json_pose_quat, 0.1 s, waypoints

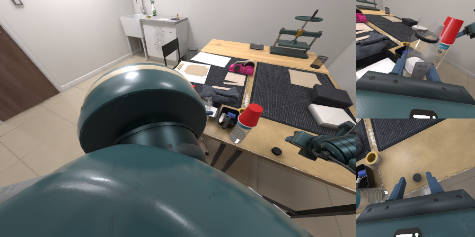R 585 156 883, 52 38 -77, 55 -83 -4, 54. L 342 444 887, 96 -18 -22, -19 -98 -2, 46. Camera 54 75 1303, 21 64 -74, 95 -32 0
{"right": {"position": [0.585, 0.156, 0.883], "rotation": [0.117, -0.902, -0.264, -0.322], "gripper": 0.054}, "left": {"position": [0.342, 0.444, 0.887], "rotation": [0.053, 0.777, -0.080, 0.623], "gripper": 0.046}}

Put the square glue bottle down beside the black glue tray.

{"right": {"rotation": [0.114, -0.902, -0.269, -0.318]}, "left": {"position": [0.342, 0.443, 0.868], "rotation": [0.053, 0.777, -0.080, 0.622], "gripper": 0.036}}
